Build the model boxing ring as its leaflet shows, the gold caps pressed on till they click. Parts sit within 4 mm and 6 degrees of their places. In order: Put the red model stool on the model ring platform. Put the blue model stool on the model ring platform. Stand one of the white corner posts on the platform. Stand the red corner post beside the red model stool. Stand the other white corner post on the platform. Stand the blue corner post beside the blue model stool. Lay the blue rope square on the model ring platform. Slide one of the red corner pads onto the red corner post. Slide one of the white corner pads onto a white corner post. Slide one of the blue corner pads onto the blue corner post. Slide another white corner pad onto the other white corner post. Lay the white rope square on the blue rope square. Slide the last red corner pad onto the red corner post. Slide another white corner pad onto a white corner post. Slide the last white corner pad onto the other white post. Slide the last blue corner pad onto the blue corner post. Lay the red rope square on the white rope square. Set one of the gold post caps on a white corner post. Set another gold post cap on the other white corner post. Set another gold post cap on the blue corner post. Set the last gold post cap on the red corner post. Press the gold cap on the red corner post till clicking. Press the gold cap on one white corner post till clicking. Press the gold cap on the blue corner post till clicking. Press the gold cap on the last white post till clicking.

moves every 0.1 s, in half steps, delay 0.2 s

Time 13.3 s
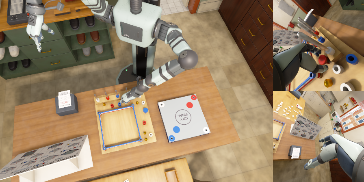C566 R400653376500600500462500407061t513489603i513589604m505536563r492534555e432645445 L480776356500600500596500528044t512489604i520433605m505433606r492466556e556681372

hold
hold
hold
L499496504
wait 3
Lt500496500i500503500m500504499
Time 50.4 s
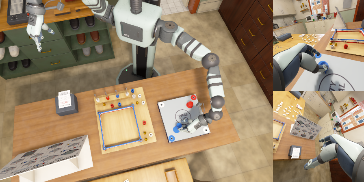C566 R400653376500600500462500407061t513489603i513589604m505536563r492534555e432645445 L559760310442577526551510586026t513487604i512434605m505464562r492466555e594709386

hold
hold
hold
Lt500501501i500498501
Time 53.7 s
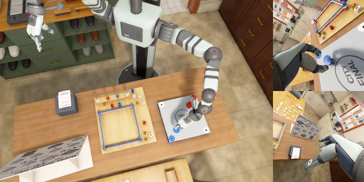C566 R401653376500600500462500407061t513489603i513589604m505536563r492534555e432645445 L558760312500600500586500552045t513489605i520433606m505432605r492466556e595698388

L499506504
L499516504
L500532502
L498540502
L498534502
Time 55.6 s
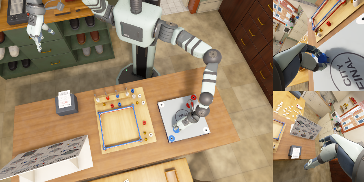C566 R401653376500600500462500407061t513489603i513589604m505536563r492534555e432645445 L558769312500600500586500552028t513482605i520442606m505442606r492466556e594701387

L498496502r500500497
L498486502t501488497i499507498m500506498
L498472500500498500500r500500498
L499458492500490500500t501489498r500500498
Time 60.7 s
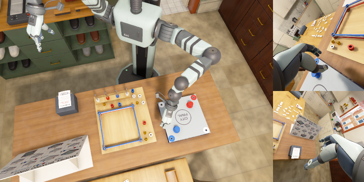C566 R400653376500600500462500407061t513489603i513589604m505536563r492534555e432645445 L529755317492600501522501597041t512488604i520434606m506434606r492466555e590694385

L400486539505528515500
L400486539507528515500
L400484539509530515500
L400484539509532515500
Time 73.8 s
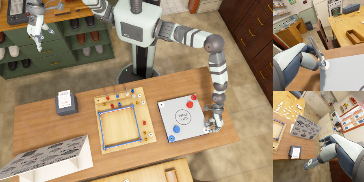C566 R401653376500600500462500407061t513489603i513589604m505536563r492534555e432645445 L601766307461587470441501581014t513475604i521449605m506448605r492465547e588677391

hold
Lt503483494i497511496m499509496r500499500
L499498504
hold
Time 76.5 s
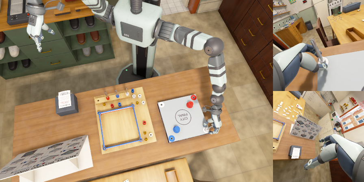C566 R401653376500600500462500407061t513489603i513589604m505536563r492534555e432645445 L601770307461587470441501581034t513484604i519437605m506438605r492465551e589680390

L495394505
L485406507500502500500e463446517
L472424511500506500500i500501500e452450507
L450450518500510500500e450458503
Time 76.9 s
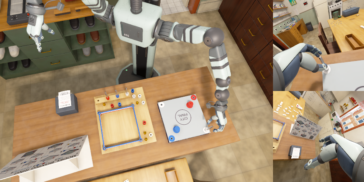C566 R400653376500600500462500407061t513489603i513589604m505536563r492534555e432645445 L600751307461587470441501581034t512484604i520437605m506438605r492466555e584668395

L431470523498514500500e447464500
L412486531498520502500e447470498
L399494537500526502500
L391500539500530500500
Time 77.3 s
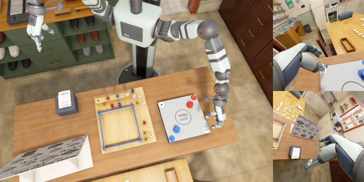C566 R401653376500600500462500407061t513489603i513589604m505536563r492534555e432645445 L591740310459587472446501584034t512484604i520437606m506437605r492466555e574658397

L389500537500534500500
L389500537500536502500
L391500537500538502500
L395500536500540502500
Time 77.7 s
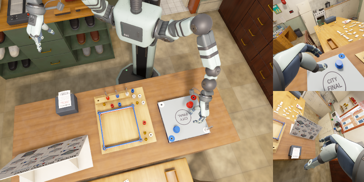C566 R401653376500600500462500407061t513489603i513589604m505536563r492534555e432645445 L566740319453587483468501595034t512484604i520437606m506437605r492466555e564652399

L395500536500540502500
L397500536500540502500
L398500533500540500500
L400500533500540500500
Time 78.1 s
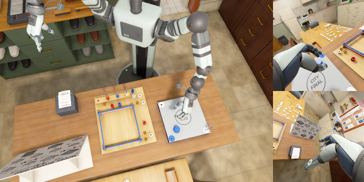C566 R401653376500600500462500407061t513489603i513589604m505536563r492534555e432645445 L544740326449586497496501600034t512484604i520437606m506437605r492466555e560650399

L400500533500540502500
L402500533500538502500
L402500533500540502500
L402500533500540502500
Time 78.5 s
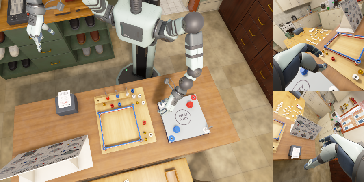C566 R400653376500600500462500407061t513489603i513589604m505536563r492534555e432645445 L523741333450586512524500597034t512484604i520437606m506437605r492466555e554650396

L398500533500540502500
L397500536500538500500
L395500536500538500500
L393500537500538502500
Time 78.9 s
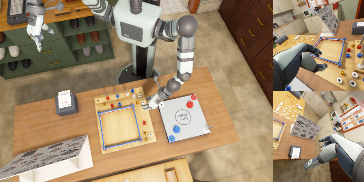C566 R401653376500600500462500407061t513489603i513589604m505536563r492534555e432645445 L502741340455586526551500586034t512484604i520437606m506437605r492466555e546652393

L391502537500538502500
L389500537500536500500
L389500537500534500500
L389500539500532502500
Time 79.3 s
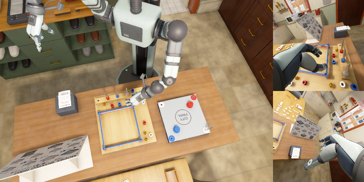C566 R400653376500600500462500407061t513489603i513589604m505536563r492534555e432645445 L483741347463585536571500571034t512484604i520437606m506437605r492466555e538654390

L393502539500528502500
L405510534500522500500
L422516527500516500500
L445518521500510502500
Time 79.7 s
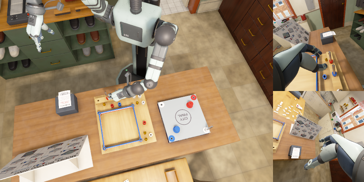C566 R400653376500600500462500407061t513489603i513589604m505536563r492534555e432645445 L457742355474585545586500551034t512484604i520437606m506437605r492466555e522660387

L468514512500506502500
L487506507
hold
hold
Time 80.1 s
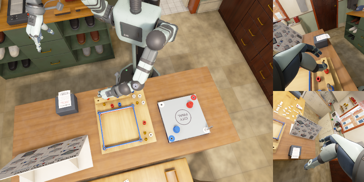C566 R400653376500600500462500407061t513489603i513589604m505536563r492534555e432645445 L446746359477585547590500544034t512484604i520437606m506437605r492466555e517665385

hold
hold
hold
L502500502
L504500501
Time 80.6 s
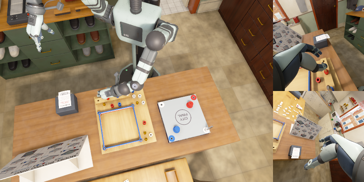C566 R400653376500600500462500407061t513489603i513589604m505536563r492534555e432645445 L446746359476585547590500544034t512484604i520437606m506437605r492466555e517664385

hold
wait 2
L502508502
L504520501
L504542501
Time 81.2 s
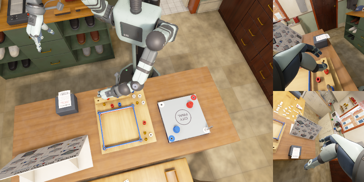C566 R400653376500600500462500407061t513489603i513589604m505536563r492534555e432645445 L447746359476585547590500544034t512484604i520437606m506437605r492466555e517665385

L502560502
L502574502
L500580502
L500578502
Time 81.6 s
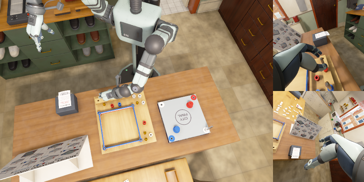C566 R400653376500600500462500407061t513489603i513589604m505536563r492534555e432645445 L447756359476585547590500544034t512484604i520437606m506437605r492466555e515672381

L503568504
L502548502
L502528502
L500512502
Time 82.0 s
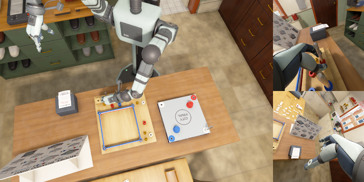C566 R400653376500600500462500407061t513489603i513589604m505536563r492534555e432645445 L447772358476585548590500544034t512484604i520437606m506437605r492466555e513682377

hold
L503502504500500498500
hold
Lt500498500i500502500m499501501
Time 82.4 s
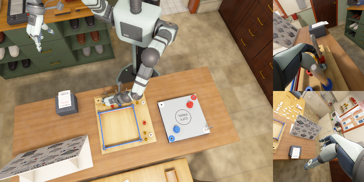C566 R400653376500600500462500407061t513489603i513589604m505536563r492534555e432645445 L447774358476585547590501544034t512484604i520437606m506438605r492466555e512683376

L500500502t500495500i500506500m499504501
L498500502t500492500i500509500m499508501
Lt500490500i500511500m500511500
Lt500496500i500506500m500506500
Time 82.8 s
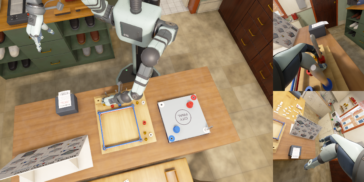C566 R400653376500600500462500407061t513489603i513589604m505536563r492534555e432645445 L447774358476585547590501544029t513481604i520441606m505439605r492466555e512683376

Lt500501500i500505500m500506500
Lt500497499i499503499m500501499
Lt501489497i499506498m499504498r500500498
Lt502482494i498508497m499506497
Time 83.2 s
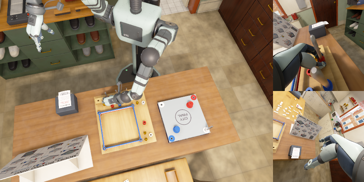C566 R400653376500600500462500407061t513489603i513589604m505536563r492534555e432645445 L447774358476585547590500544018t512477605i520448606m506446605r492466555e512683376

Lt502481494i498509497m499507498r500500497
Li498510497m500507498
L502500502r500500498
L502498502i499510496r500500498
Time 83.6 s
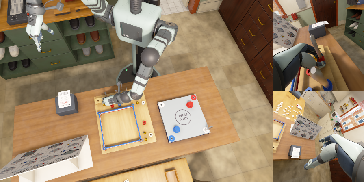C566 R400653376500600500462500407061t513489603i513589604m505536563r492534555e432645445 L447774358477585547590500544014t512475604i520449606m505447604r492466553e512683376

L502488502r500500498
L503476504
L501460504t502488497i499507498m499504499r500500498
L501450504m499504498r500500498
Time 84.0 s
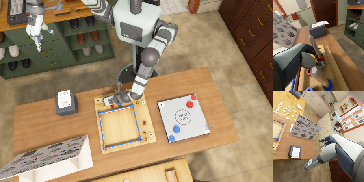C566 R400653376500600500462500407061t513489603i513589604m505536563r492534555e432645445 L447773358477585547590500544014t512475604i520449605m506448605r492466551e512681377

L502446502
L502444502r500499498
L506436501
L514428499502498500500
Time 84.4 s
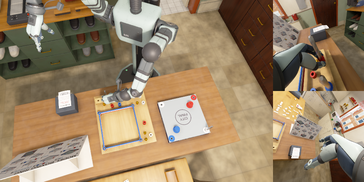C566 R400653376500600500462500407061t513489603i513589604m505536563r492534555e432645445 L447764358477585547590500544015t512475604i521449606m505447605r492466549e514675379

L533434494500496500500
L553450490500492500500r499499499
L579470485500486500500
L598486481500482500500
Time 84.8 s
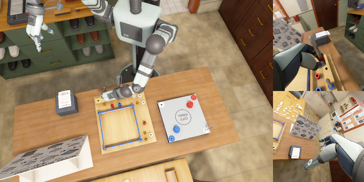C566 R400653376500600500462500407061t513489603i513589604m505536563r492534555e432645445 L450751358476585547589500546015t512475604i521449606m505447605r492465547e518666383

L608498481498478500500
L611506483498474498500
L611508485498472498500
L612508489500470498500
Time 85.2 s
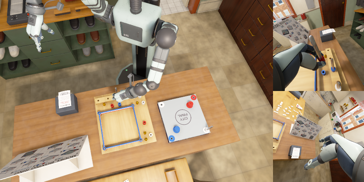C566 R400653376500600500462500407061t513489603i513589604m505536563r492534555e432645445 L469747354470585543582500557015t512475604i521449606m505447605r491464547e530659386

L613508493500468498500e553486512
L613508495498468498500
L611508497498466498500
L612510499500464498500
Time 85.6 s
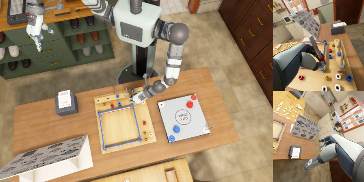C566 R400653376500600500462500407061t513489603i513589604m505536563r492534555e432645445 L495749350461586534566500575015t512475604i521449606m505447605r491464547e545655389

L613510503499464496500
L611508505499464496500
L609508508499464496500i498508497m501504499
L610508510500464498500e545500520
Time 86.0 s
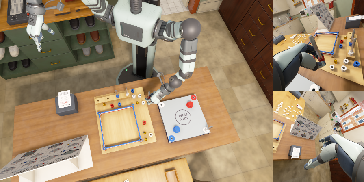C566 R401653376500600500462500407061t513489603i513589604m505536563r492534555e432645445 L518751350455587522544500590015t512475604i521449606m505447605r491464547e558653394

L610508514500464498500e522504506
L611508516498466498500e504508491
L609508518499468496500e503512485
L610508520499468496500e516516489
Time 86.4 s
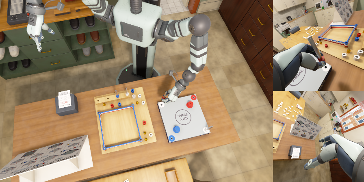C566 R401653376500600500462500407061t513489603i513589604m505536563r492534555e432645445 L539753351452587511522500598015t512475604i520449605m506447605r491464547e564653397

L608508522500470498500e532516498
L609508526500472498500e535524491
L607508527500476498500e538524495
L599510528500480498500
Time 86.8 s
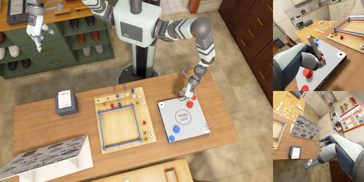C566 R400653375500600500462500407061t513489603i513589604m505536563r492534555e432645445 L562755354453588499499501600015t512475604i520449605m506447605r491464547e568656395

L582520523500484498500
L563528521500488498500
L541530515
L522524510500496500500
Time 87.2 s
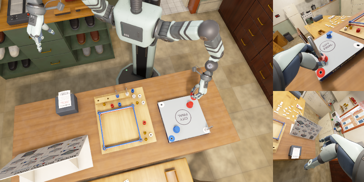C566 R401653376500600500462500407061t513489603i513589604m505536563r492534555e432645445 L583758359454588492484501599015t512475604i520449605m506447605r491464547e577661396

L509512506
L501502504
L498498502500500498500
hold
